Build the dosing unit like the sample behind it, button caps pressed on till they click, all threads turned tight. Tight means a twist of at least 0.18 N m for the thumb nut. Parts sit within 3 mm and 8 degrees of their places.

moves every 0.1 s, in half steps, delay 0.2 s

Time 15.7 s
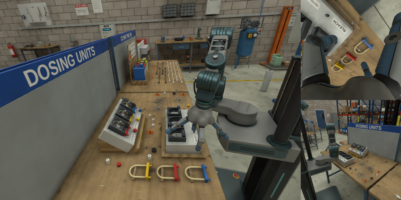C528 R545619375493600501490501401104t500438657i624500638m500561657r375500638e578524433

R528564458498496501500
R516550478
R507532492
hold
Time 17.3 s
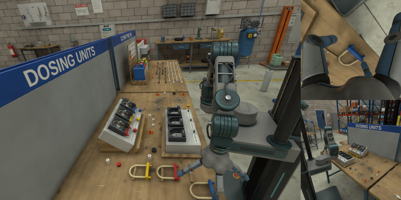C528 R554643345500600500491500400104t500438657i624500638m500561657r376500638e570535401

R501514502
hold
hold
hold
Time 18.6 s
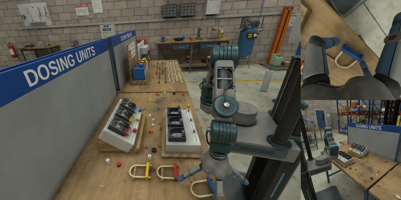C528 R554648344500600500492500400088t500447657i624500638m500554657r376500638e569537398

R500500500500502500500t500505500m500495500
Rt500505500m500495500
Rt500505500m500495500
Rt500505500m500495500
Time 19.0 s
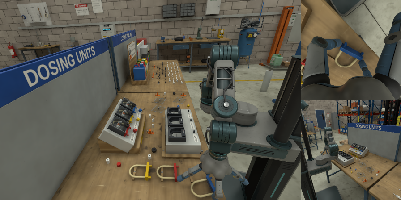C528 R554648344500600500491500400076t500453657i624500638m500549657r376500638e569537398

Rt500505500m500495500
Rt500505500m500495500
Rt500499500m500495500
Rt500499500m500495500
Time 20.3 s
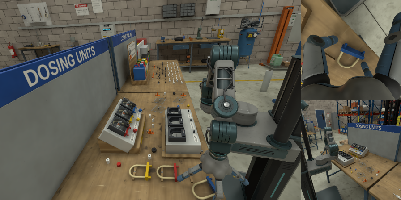C528 R554648344500600500491500400099t500441658i624500638m500559658r376500638e569537398

hold
R502500499500488500500
R505500497500476500500
R505500497500470500500
R506500499500470500500
R506500499500470500500
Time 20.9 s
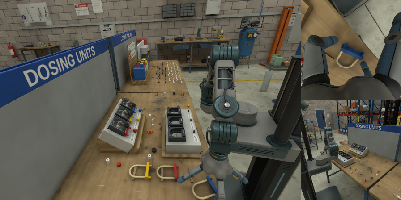C528 R554648344500600500500500400098t500442658i624500638m500558657r376500638e569537398

R505500497500472500500
R504500498500484500500
hold
hold
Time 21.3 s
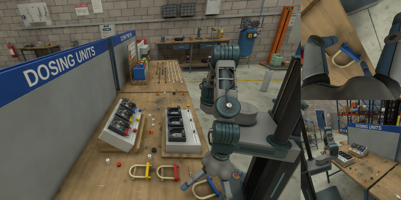C528 R556648343500600500522500402098t500442658i624500638m500558657r376500638e569537397

Rt500505500m500495500
R500500500499502503500
Rt500505500m500495500
R500500500500498500500t500505500m500495500
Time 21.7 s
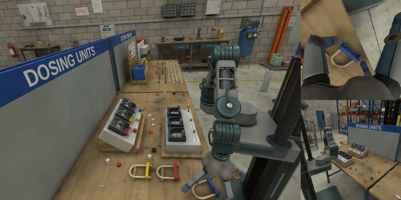C528 R556648343500600500524500403094t500444658i624500638m500556657r376500638e569537397

Rt500505500m500495500
Rt500505500m500495500
Rt500505500m500495500
Rt500506500m500495500
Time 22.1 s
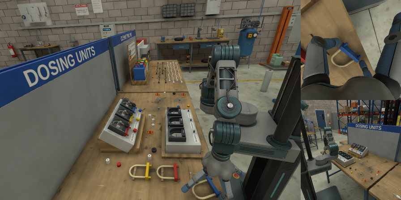C528 R556648343500600500524500403082t500450658i624500638m500551657r376500638e570537397

Rt500506500m500495500
R500498500500502500500t500502500m500499500
Rt500503499i498500502m500495499r502500502
R498498501i494500505m500493499r506500505
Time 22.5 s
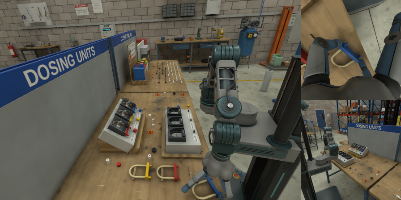C528 R556648343500600500524500403073t500455658i624500638m500547658r376500638e570537397

Rt500504499i493500506m500492499r507500506
Ri493500506r507500506
Ri493500505r507500505
Ri494500505r506500505
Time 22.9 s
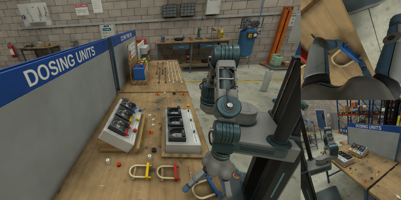C528 R555648343500600500523500403072t500455658i619500642m500547658r381500642e569537398

hold
Ri496500503r504500503
R500486500i501500499r499500499
R498466501
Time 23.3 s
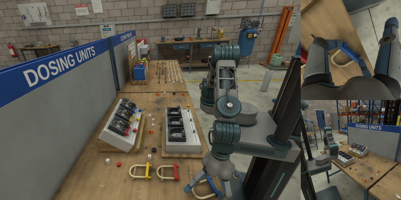C528 R555648343500600500523500403072t500455658i613500647m500546658r387500647e569537398

R492440511i501500499r499500499
R481422524500502500500i498500501r502500501
R468418551501504502500
R458422579501508502500i497500502r503500502
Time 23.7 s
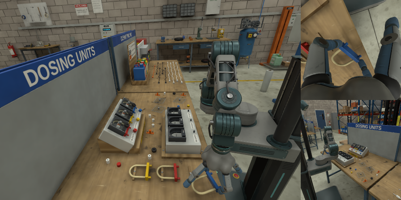C528 R554638345500600500523500403072t500455658i613500647m500546658r387500647e570534401

R457434604501508502500
R459448619500510504500
R465460627500510504500
R471466630502512504500
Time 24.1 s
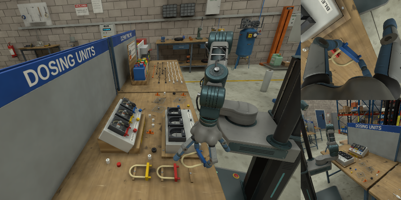C528 R546623362498600499518500402072t500455658i610500649m500546658r390500649e572527419

R476474635502512504500
R480478635502512504500
R486484636502510504500
R490488636502510504500
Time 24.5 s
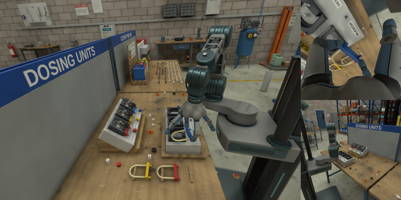C528 R540616390495600499510500400072t500455658i610500649m500546658r390500649e581522441

R496492638502512504500
R500494638502512504500
R506500637502512504500
R513506633500510504500
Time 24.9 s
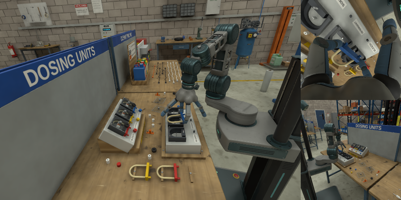C528 R538614420492600500502500400072t500455658i610500649m500546658r390500649e594521458

R519514619500508504500
R524520598501508502500
R519528562503506501500
R512532532
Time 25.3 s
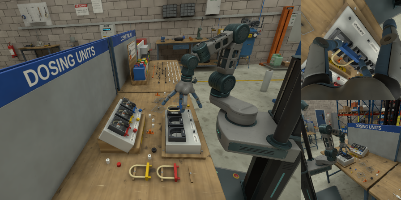C528 R541616446489599500495499400072t500455658i610500649m500546658r390500649e610522465

R507522512
R502508504
hold
hold
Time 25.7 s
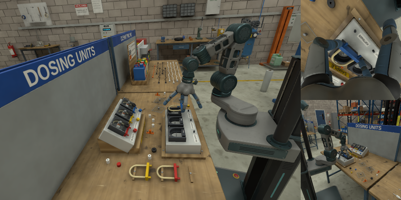C528 R544621453489599501493500400072t500455658i610500649m500546658r390500649e613522465

hold
hold
R504502498500500504500
R508506498500498509500
R507508501
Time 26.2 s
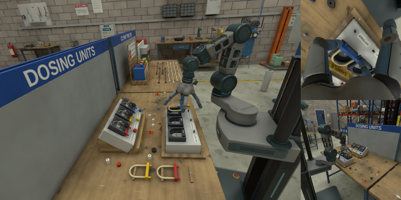C528 R544621453489599501493500400072t500455658i610500649m500546658r390500649e613522465

R504508503499500503500
R500510500
R502512499
R500512500
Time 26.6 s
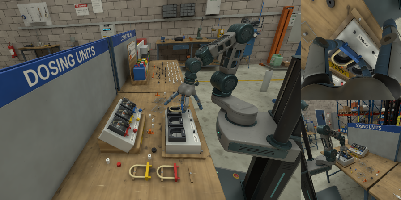C528 R545622453485599501494500400072t500455658i610500649m500546658r390500649e616522466

R499512498
R500510500
R500510500
R500512500
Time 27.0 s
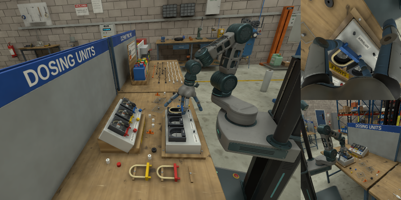C528 R545625453485599501494500400072t500455658i610500649m500546658r390500649e614522466

R500512500
R500512500
R500510500
R500510500
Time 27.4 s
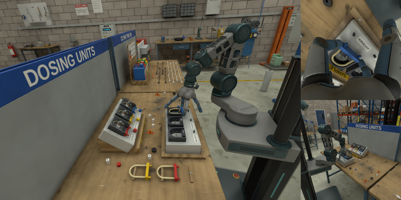C528 R545628453485599501494500400072t500455658i610500649m500546658r390500649e612522465

hold
hold
Rm500494498
R500500500500502500500t500502500m500497500
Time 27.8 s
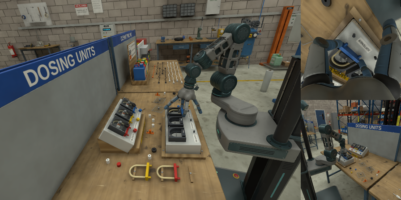C528 R545629453485599501494500400072t500455658i610500649m500546658r390500649e611522465

Rt500499500m500501500
Rt500497500m500503500
Rt500495500m500504500
Rm500504500
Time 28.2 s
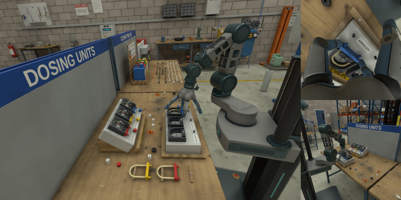C528 R545629453485599501493500400073t500455658i610500649m500547658r390500649e611522465

Rt500497500i505500496m500502500r495500496
R500498500t500495500i510500493m500504500r490500493
R500484500t500488500i511500492m500511500r489500492
R499470498i509500493r491500493
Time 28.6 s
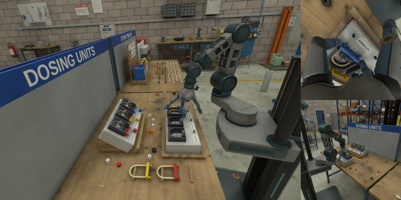C528 R545629453485599501493500400082t500450658i610500649m500551658r390500649e611522465

R497460490i505500495r495500495
R495456478e511496508
R487462450i502500498r498500498
R481470424501500497500
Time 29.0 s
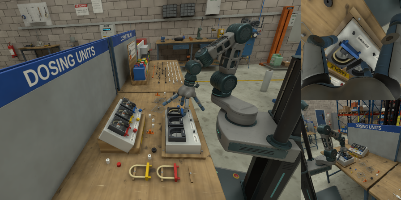C528 R545624452485599501493500400103t500439658i622500640m500560658r378500640e614522466

R472478399i501500499r499500499
R471482384499500498500
R470488378499500498500e424500454
R468494374498500496500
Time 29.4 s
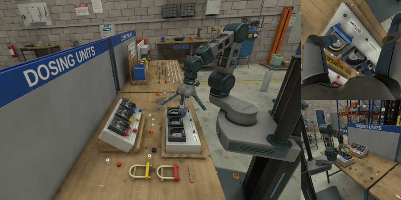C528 R541617437486599501493500400104t500438658i623500639m500561658r377500639e608521466

R471500375
R466502375499498498500
R467508377
R470514378499500498500
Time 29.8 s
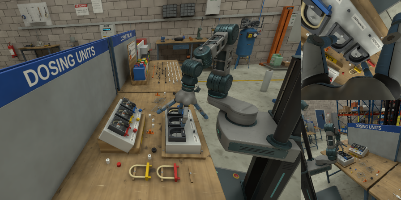C528 R534615411487599501492500400104t500438658i624500639m500562658r376500639e591522454

R470522378498500496500
R471530380
R473542388
R474556399
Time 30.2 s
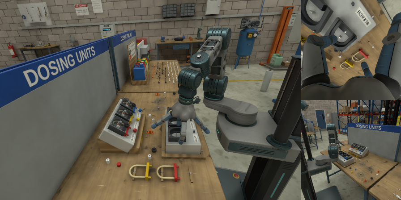C528 R528618385490599502492501400104t500438658i624500639m500562658r376500639e575525435

R478568424497500499500
R486572451e467540445
R493562479e480530470
R496546493e487520484
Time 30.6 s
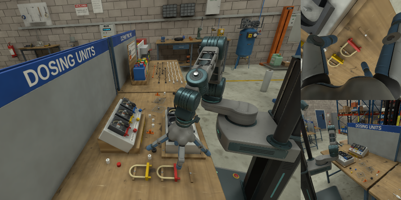C528 R522630363491600502493501400104t500438658i624500639m500562658r376500639e564532415

R497526499e494508492
Re498502501
hold
hold
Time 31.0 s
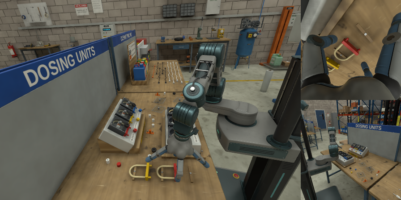C528 R521640360491600501493500400104t500438658i624500639m500562658r376500639e561537410

R501514502500498500500t500504500m500496500
R499528503t500505500
R499534503m500496500
R501532502t500505500m500495500
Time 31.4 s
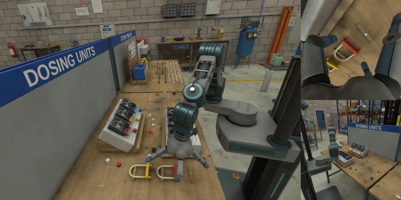C528 R521641360491600500493500400103t500439658i624500639m500561658r376500639e561537410

R500522500500500500500t500505500m500495500
R500512500t500505500m500495500
Rt500505500m500495500
R500502500500502500500t500505500m500495500
